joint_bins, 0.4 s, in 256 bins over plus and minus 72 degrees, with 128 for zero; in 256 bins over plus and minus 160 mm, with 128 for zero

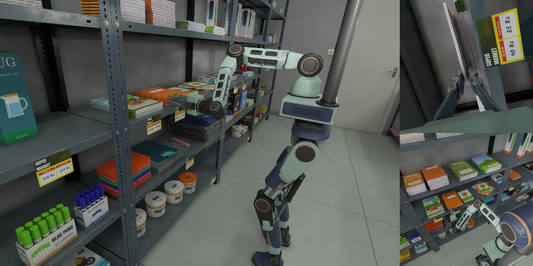R joints -4 84 49 103 12 -108 44, 626 275 987, 99 -13 2, 2 1 -100, 14. Torso joints 422. Base. Camera -66 1200 1263, 45 -81 -38, -86 -51 5

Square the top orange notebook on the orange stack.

127 128 129 133 130 122 128 44 128 128 128 128
